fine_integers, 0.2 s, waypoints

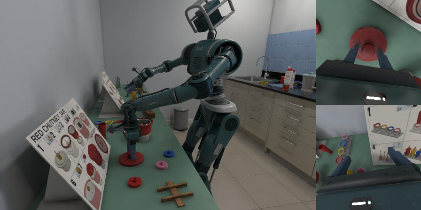R 535 -239 204, 81 13 -57, 15 -99 -1, 110. L 539 362 33, 0 1 -100, 19 -98 -1, 56. Base. Camera 557 1110 463, -18 -95 -27, -98 18 0
53514,-23863,20408,-27065,-1935,-14178,10970,53914,36239,3257,-31221,-2953,-72,5576,0,0,0

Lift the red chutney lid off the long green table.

53547,-23790,20385,-27065,-1934,-14177,10970,53913,36231,2881,-31225,-2833,9,2047,-1,11,1
